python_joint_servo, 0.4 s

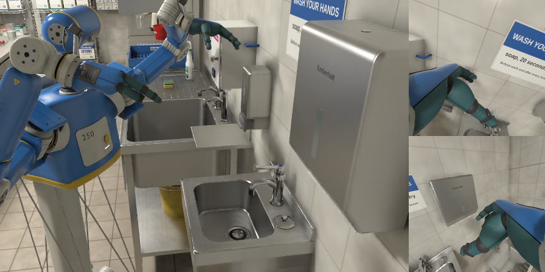R joints 61 75 5 105 81 -87 79, 536 -282 1470, 42 69 -59, 90 -42 14, 51, tips 15 1 124, 16 89 125, 6 44 74. L joints 91 96 -32 124 79 -93 131, 488 261 1463, 72 -46 -51, -51 -86 5, 96, tips 15 12 123, 21 -106 124, 4 -106 125. Torso joints 661. Base. Camera 959 -894 1734, -38 82 -44, 91 42 0
right.servo_j([1.066, 1.317, 0.086, 1.829, 1.418, -1.513, 1.370])
right.gripper.move(0.051)
right.move_thumb(0.015, 0.001, 0.124)
right.move_index(0.016, 0.089, 0.125)
right.move_middle(0.006, 0.044, 0.074)
left.servo_j([1.589, 1.671, -0.566, 2.156, 1.383, -1.624, 2.291])
left.gripper.move(0.096)
left.move_thumb(0.015, 0.012, 0.123)
left.move_index(0.021, -0.106, 0.124)
left.move_middle(0.004, -0.106, 0.125)
torso.move(0.661)
base.move(0.000, 0.000, 0.000)

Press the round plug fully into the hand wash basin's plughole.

right.servo_j([1.051, 1.209, -0.088, 1.907, 1.293, -1.445, 1.379])
right.gripper.move(0.028)
right.move_thumb(0.015, 0.015, 0.124)
right.move_index(0.016, 0.077, 0.125)
